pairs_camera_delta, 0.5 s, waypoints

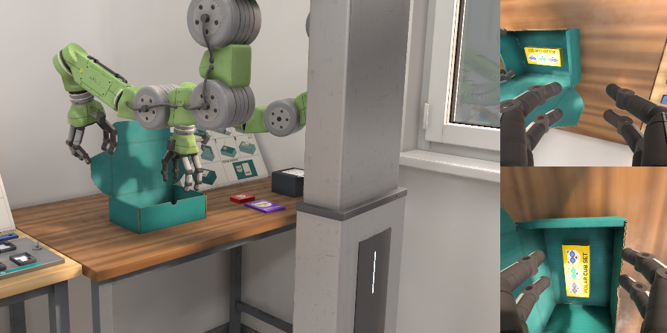R -206 45 1744, -9 95 29, 67 27 -69, 89, tips 18 -53 147, 18 52 147, -18 52 147, -18 -52 147. L -411 -38 1564, 10 87 48, -74 39 -55, 51, tips 18 34 146, 18 -34 146, -18 -34 147, -18 34 147. Base. Camera 1324, 2 -98 -21

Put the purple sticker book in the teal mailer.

R: position x=+183 y=-2 z=+92 rotation rx=-3.2 ry=+2.4 rz=-2.7 grip=+37 thumb thumb_x=+0 thumb_y=-21 thumb_z=+0 index index_x=+0 index_y=+22 index_z=-1 middle middle_x=+0 middle_y=+22 middle_z=-1 ring ring_x=+0 ring_y=-22 ring_z=-1 | L: position x=+0 y=+0 z=+1 grip=+1 thumb thumb_x=+0 thumb_y=+0 thumb_z=+0 index index_x=+0 index_y=+0 index_z=+0 middle middle_x=+0 middle_y=+0 middle_z=+0 ring ring_x=+0 ring_y=+0 ring_z=+0 | base forward=+0 left=+0 turn_left=+0.0
